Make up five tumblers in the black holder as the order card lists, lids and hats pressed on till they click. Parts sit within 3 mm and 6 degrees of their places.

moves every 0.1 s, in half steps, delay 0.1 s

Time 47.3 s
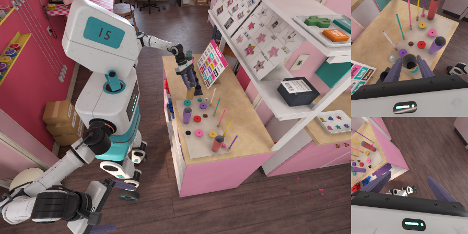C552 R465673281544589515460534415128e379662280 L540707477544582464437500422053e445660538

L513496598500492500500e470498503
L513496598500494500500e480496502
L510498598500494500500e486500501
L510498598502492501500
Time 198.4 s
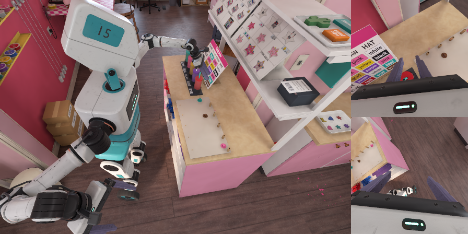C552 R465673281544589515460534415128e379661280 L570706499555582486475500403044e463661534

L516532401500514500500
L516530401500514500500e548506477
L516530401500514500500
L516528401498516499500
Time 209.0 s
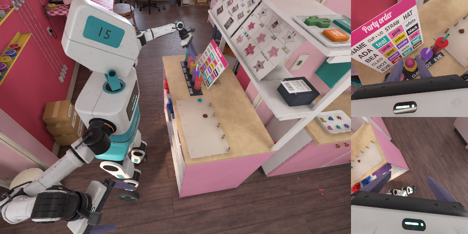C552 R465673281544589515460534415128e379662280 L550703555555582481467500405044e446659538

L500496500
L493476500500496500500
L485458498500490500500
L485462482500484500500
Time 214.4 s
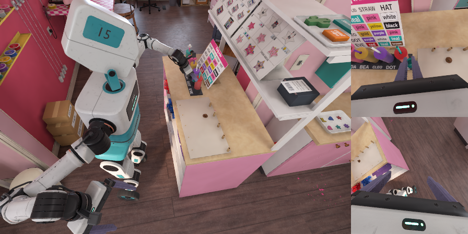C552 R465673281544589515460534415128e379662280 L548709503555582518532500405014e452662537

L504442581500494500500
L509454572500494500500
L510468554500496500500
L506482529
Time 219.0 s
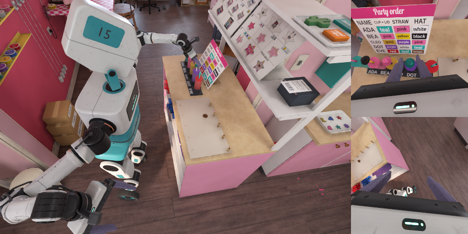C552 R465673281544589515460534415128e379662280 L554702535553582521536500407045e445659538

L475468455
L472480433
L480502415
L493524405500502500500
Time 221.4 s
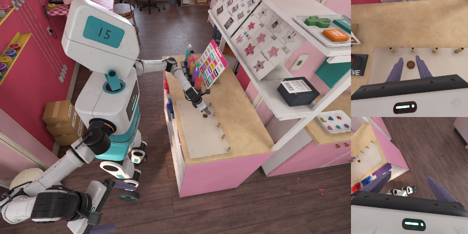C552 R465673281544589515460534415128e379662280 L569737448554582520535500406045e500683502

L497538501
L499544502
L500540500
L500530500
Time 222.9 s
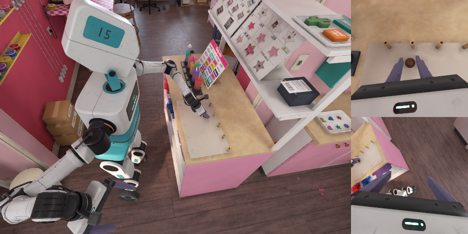C552 R465673281544589515460534415128e379662280 L569748448554582520535500406036e498687501

hold
hold
L501498503
L499482506
L496460514
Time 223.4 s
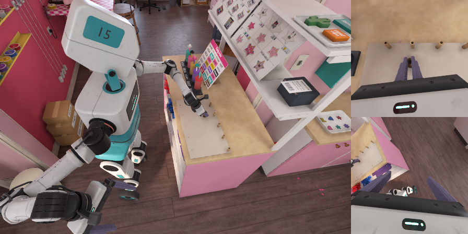C552 R465673281544589515460534415128e379662280 L569747448554582520535500406013e498687501

L491442532
L487432550
L484428563500498500500
L481430568
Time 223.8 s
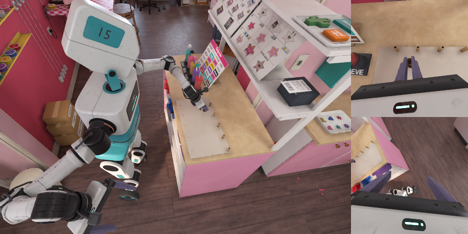C552 R465673281544589515460534415128e379662280 L567736455554582520535500406013e495682508

L479434571501496503500
L478436573
L478438573500496500500
L479438576e450460543
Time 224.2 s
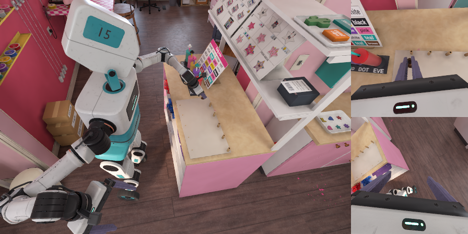C552 R465673281544589515460534415128e379662280 L562720470553582521536500407013e486674520

L480440574
L480438574502498501500
L478436573502496501500
L480438570
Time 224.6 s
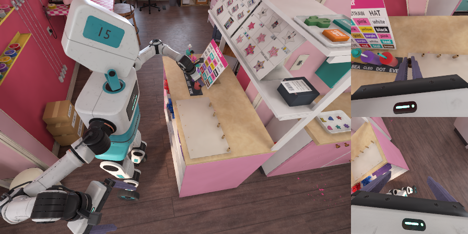C552 R465673281544589515460534415128e379662280 L557707487553582522538500407013e474666529

L484448560500498500500
L487460546
L493480524500498500500
L499494506
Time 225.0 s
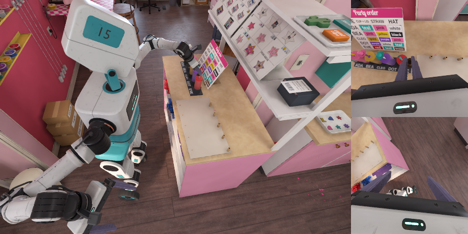C552 R465673281544589515460534415128e379662280 L553695500553582522539500408013e464662533

hold
L502500501
L502500504
L509504521
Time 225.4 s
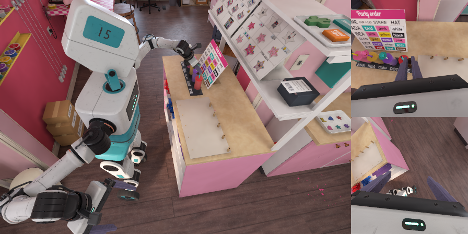C552 R465673281544589515460534415128e379662280 L553694501553582523540500408013e464662533

L515508539
L518510545
L517512542
L512510530
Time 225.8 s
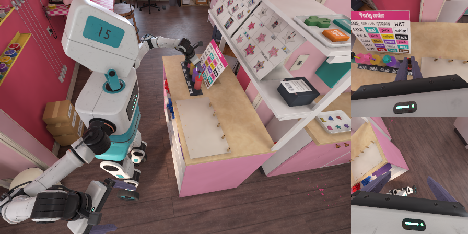C552 R465673281544589515460534415128e379662280 L556696509553582523540500408013e462662534

L506508517
L503512506
L501516503
L500518500500500500496
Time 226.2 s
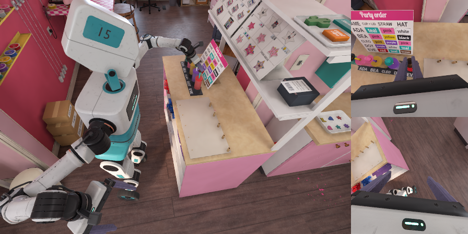C552 R465673281544589515460534415128e379662280 L558698513553582523540500408016e460662535

L500518500
L500518500
L500516500
L500510500
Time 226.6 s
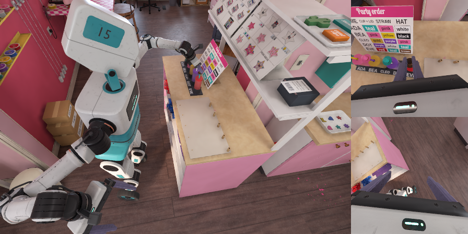C552 R465673281544589515460534415128e379662280 L558702513553582523540500408018e459663535

hold
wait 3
L500510500
L500514500
L500516500
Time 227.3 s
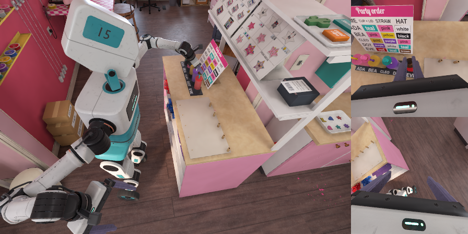C552 R465673281544589515460534415128e379662280 L558703513553581523540500408018e459663535

L500520500
hold
L499520502
hold
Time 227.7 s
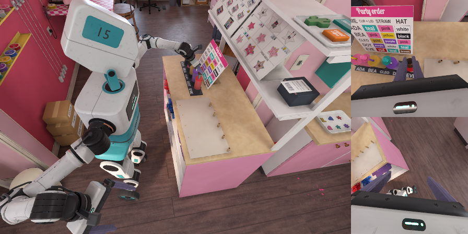C552 R464673281544589515460534415128e379662280 L558703513554581523540499408018e458663535

hold
L500510500
L500502500500500504526
L502500501
hold
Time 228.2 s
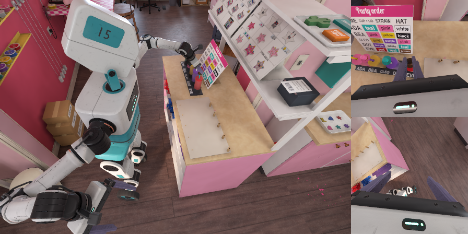C552 R465673281544589515460534415128e379662280 L558703513553581523540500408018e459663535

hold
hold
hold
L496494500
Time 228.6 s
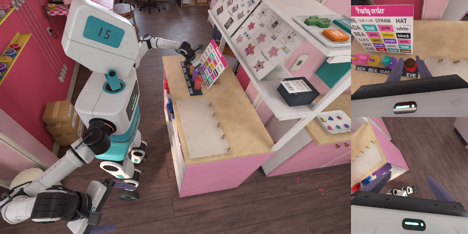C552 R465673281544589515460534415128e379662280 L558703513553582523540500408044e459663535

L485472498499504502500
L472450500500510504540
L458448517499518506540
L446462538497526510540
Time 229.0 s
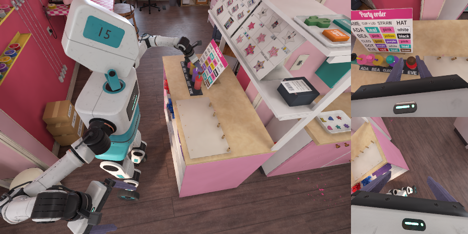C552 R465673281544589515460534415128e379662280 L553695513552583520535501406045e457662536

L443484562498526511540
L448504578498524511540
L451516585497522510534
L453520588498522508500e442496501
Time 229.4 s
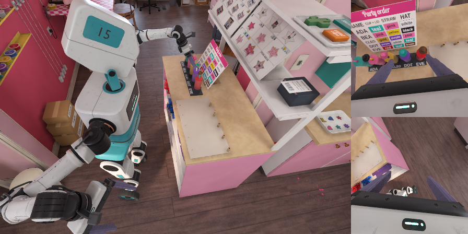C552 R465673281544589515460534415128e379662280 L541693527548587509516501401125e441658538

L450520589499522509500
L451518585499520509500
L456514572500516507500
L466510554501512505500
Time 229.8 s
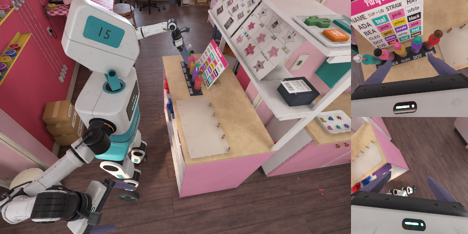C552 R465673281544589515460534415128e379662280 L530697546544590500500500400128e429657537

L482506531501506503500
hold
hold
hold
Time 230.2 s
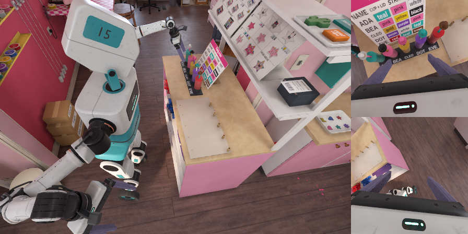C552 R465673281544589515460534415128e379662280 L526698552542591498496500400128e427656537

hold
L500500500
hold
hold
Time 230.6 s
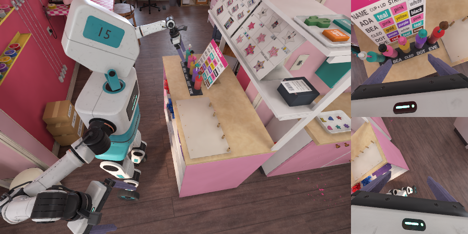C552 R465673281544589515460534415128e379662280 L527698552542591498496500400128e427656537

hold
hold
hold
hold
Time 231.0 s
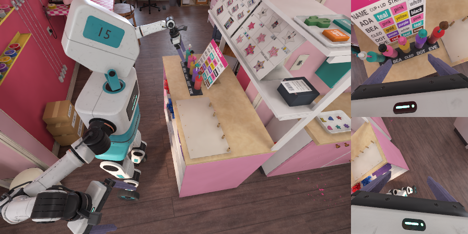C552 R465673281544589515460534415128e379662280 L527698552542591498496500400128e427656537

done
